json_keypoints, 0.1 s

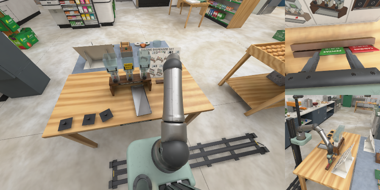R 683 -244 54, 5 0 -100, -9 -100 0, 71. Base. Camera 6 138 740, 59 -10 -80, -16 -99 0
{"arm": {"points": [676.4, -243.6, 173.6, 686.6, -198.8, 53.8, 678.7, -289.5, 53.8]}, "base": [0.0, 0.0, 0.000]}

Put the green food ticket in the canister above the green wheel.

{"arm": {"points": [676.5, -243.5, 174.0, 685.0, -218.7, 54.2, 680.6, -269.5, 54.2]}}
